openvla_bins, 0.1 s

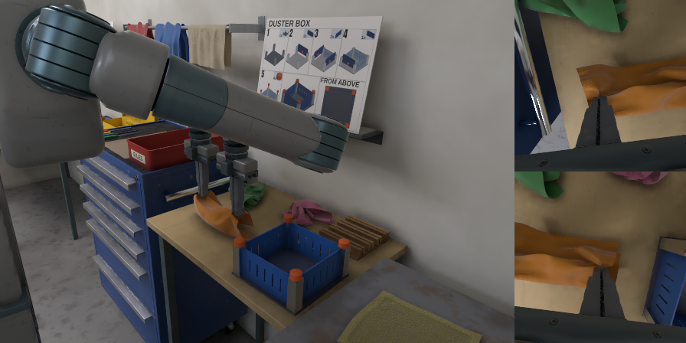R -58 113 1090, 0 94 35, 67 26 -70, 2. L -174 66 1212, -1 94 35, 67 27 -69, 2. Base. Camera 1428, 1 -93 -36

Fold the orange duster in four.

128 130 128 128 128 128 3 128 130 128 128 128 128 2 128 128 128
